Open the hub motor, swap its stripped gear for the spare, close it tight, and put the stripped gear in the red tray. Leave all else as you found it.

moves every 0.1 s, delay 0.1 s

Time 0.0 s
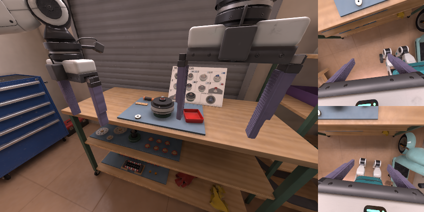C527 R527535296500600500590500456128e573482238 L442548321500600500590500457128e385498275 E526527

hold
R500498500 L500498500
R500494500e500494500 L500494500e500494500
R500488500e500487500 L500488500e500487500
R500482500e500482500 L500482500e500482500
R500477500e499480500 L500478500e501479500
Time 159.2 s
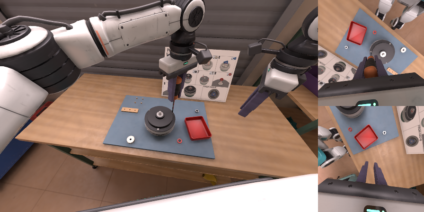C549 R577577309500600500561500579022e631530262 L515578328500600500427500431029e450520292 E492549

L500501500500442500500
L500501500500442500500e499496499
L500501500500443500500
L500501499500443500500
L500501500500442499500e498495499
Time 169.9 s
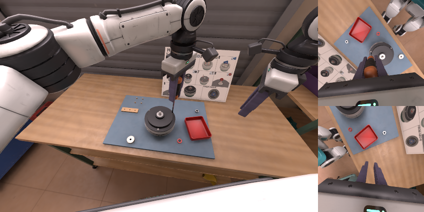C549 R576577309500600500561500579022e631530262 L515577328500600500444500417029e450520291 E492549

L500501499500443499500e499496500
L500501500500443499500
L500501500500442500500
L500501500500442500500
L501500500500442499500e500495499
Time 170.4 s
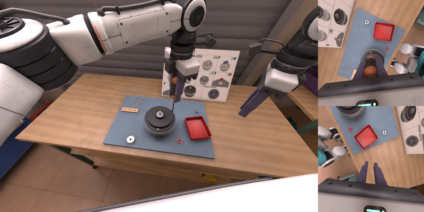C549 R577577309500600500561501579022e631530262 L515577328500600500550501413029e450518291 E492549

L501500500500442499500
L500500500500442499500
L500500500500442499500e501496500
L501500500500442500500
L501500500500443500500e502494498
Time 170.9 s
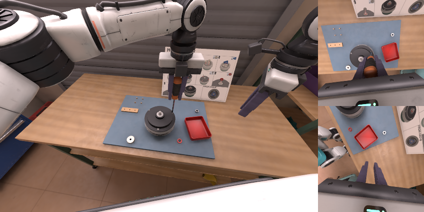C549 R577577309500600500561501579022e631530262 L515577328500600500600500506029e450516291 E492549

L501500500500443499500
L500500500500443499500e499493498
L500500501500442499500
L501500501500446500500
L500500500500467500500
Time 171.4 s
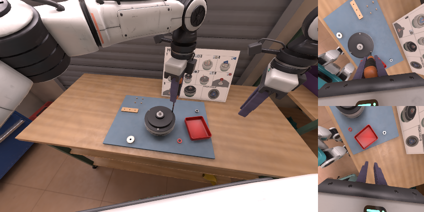C549 R577577309500600500561501579022e631530262 L516577328500600500540500592029e450513290 E492549

L500500500
hold
L500500500500500500500
hold
R497501501500499500497 L499498500
R484504505500492502497 L497484499500501500500
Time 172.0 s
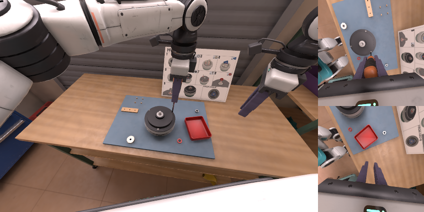C549 R577577309500600500561501579022e631530262 L516577328500600500521500598029e451512290 E492549

R469509510499484504500 L490470498500503500500e494483496
R457513514499479506500 L472467494500505500500e473478495
R449514517499475508500 L455471490499506500500
R446515517500474508500 L445479488499506500500
R446515518501474508500 L441487487499507500500
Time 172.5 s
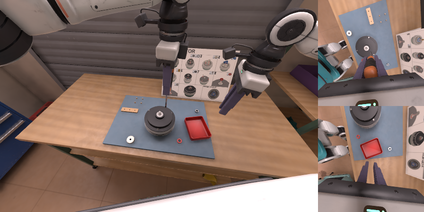C549 R558582315492600496533506594019e624529275 L504564325500600501528499596029e439504288 E492549

R447515518501474509500 L440492486499507500500e442497486
R447516518502474510500e472506529 L439495486499507501500
R447517517503474510500 L439497486499507501500
R450517517504475509500 L439498486499506501500
R462518513504481508500 L439500486499506501500
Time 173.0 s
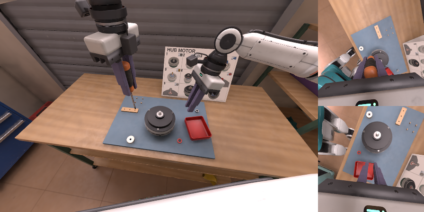C549 R529591325479597490483506598019e608533294 L471559318500600501541499591029e407503279 E492549

R476517508503488506500 L439501486499507501500
R489510504502494503500 L440502486499507500500e458511467
R497503502 L440502486499507500500e462511465
L439502486499507501500e466513464
L439502486499507501500e470514463
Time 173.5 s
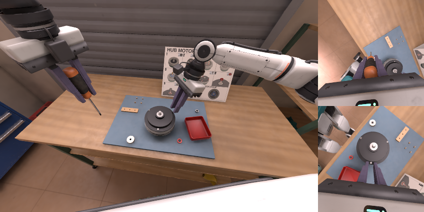C549 R517597329473596488462500592019e600538299 L438560310501600501552499585029e382510261 E492549

L439502486500506501500
R500500500 L439501486500506501500
L440501487499507501500
L442502488499506501500
L451502489500505501500
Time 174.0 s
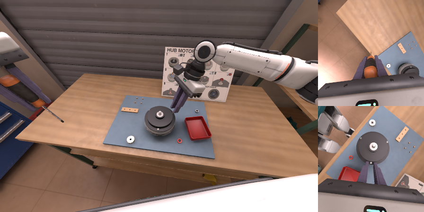C549 R517598329473596489462500593019e600538299 L404560303501600500563499578029e368518241 E492549

L464501492500504501500
L481500496
L494500499
hold
hold
